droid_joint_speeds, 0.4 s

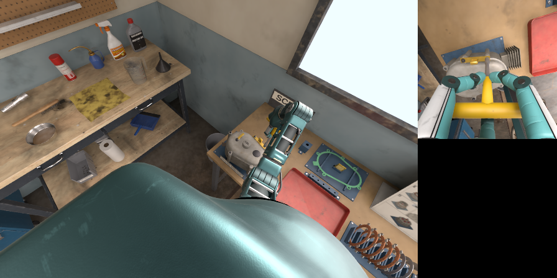R joints -13 33 82 20 -81 152, 586 153 237, 0 0 -100, -72 -70 0, 8, tips 0 -12 151, 11 6 151, -10 6 151. Torso joints 841. Base. Camera 79 49 900, 36 37 -86, 72 -69 0

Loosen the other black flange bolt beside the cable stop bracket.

[0.13, 0.33, -0.64, 0.74, -0.66, -1.61, 0.84, 0.000, 0.000, 0.000, 0.000, 0.000, 0.000, 0.000, 0.000, 0.000, 0.000, 0.000, 0.000, 0.000]
